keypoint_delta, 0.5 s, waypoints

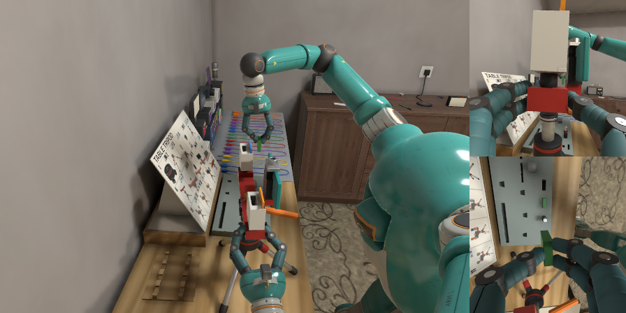R 85 427 932, 14 99 -1, 99 -14 -1, 4, tips 0 -11 145, 12 11 146, -12 10 146. L 50 471 530, -11 -34 94, 99 0 11, 35, tips 0 27 145, 12 -26 146, -12 -25 146. Base. Camera 747, 1 47 88, 100 -1 0

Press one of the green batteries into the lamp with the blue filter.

R474406420505500501496502503t500532479i500475486m500472485 L500501502484500498513501501t500465484i500527490m500529487 B500500500
